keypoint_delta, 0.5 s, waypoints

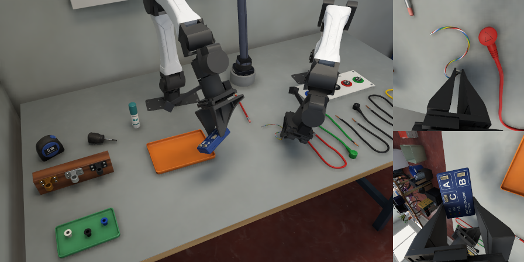R 39 594 628, 37 80 -48, -47 60 64, 54. L 270 730 759, -34 94 -3, 94 33 -12, 11. Camera 751, -1 68 73, 100 2 0

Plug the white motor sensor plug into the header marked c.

R500500500495506506505494494 L500507500497499504506502502
